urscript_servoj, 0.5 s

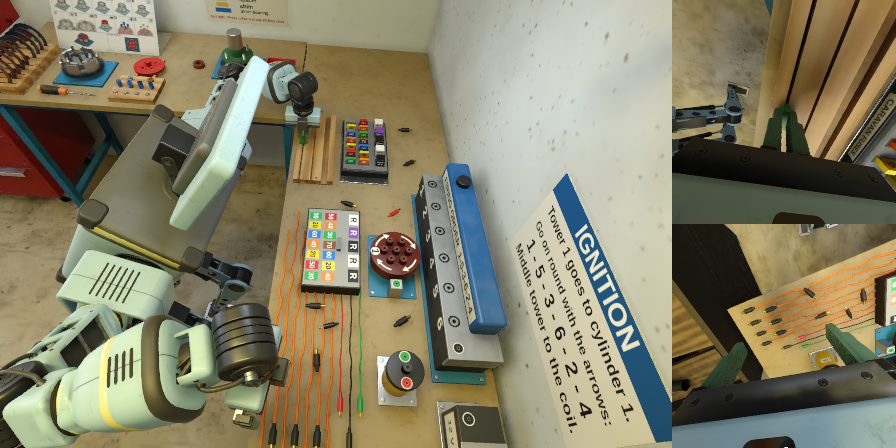R joints 21 132 39 91 133 -104 27, 440 -373 268, 0 0 -100, 0 100 0, 110. L joints -39 78 95 130 101 -107 -52, 316 463 38, 0 -1 -100, 99 14 0, 8. Torso joints 271. Base. Camera 543 -495 912, -5 58 -81, 98 17 6
servoj([0.3616, 2.3102, 0.6858, 1.5856, 2.3142, -1.8202, 0.4688]) # right
rq_move(0) # right
servoj([-0.6774, 1.3668, 1.6539, 2.2707, 1.7679, -1.8726, -0.9016]) # left
rq_move(237) # left
set_torso([0.271])
set_base([0.000, 0.000, 0.0000])

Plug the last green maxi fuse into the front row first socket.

servoj([0.3601, 2.3113, 0.6858, 1.5846, 2.3143, -1.8197, 0.4683]) # right
servoj([-0.6283, 1.4329, 1.7056, 2.1784, 1.8140, -1.9651, -0.7966]) # left
rq_move(255) # left
